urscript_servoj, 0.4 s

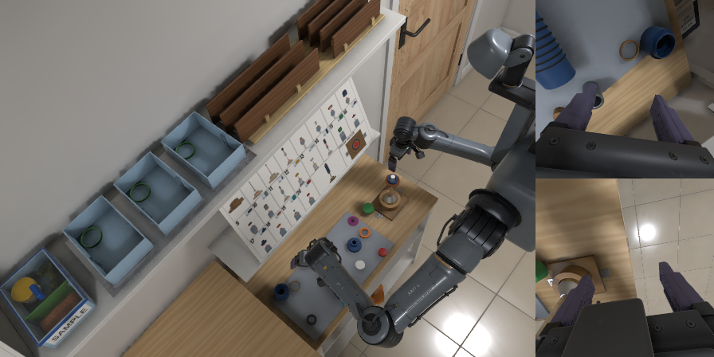R joints 7 -3 -18 95 -2 -102 20, 451 -108 123, 0 0 -100, 0 -100 0, 94. L joints 10 64 -30 98 -51 -41 42, 458 473 129, 36 19 -92, 67 64 39, 77. Torso joints 576. Base. Camera -17 803 1694, 45 -28 -85, -72 -67 -16
servoj([0.1177, -0.0448, -0.3121, 1.6574, -0.0319, -1.7828, 0.3462]) # right
rq_move(0) # right
servoj([0.1807, 1.1148, -0.5256, 1.7067, -0.8968, -0.7234, 0.7346]) # left
rq_move(46) # left
set_torso([0.576])
set_base([0.000, 0.000, 0.0000])

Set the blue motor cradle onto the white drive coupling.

servoj([0.3038, 1.0154, -0.4658, 1.4613, -1.1216, -0.6755, 0.9245]) # left
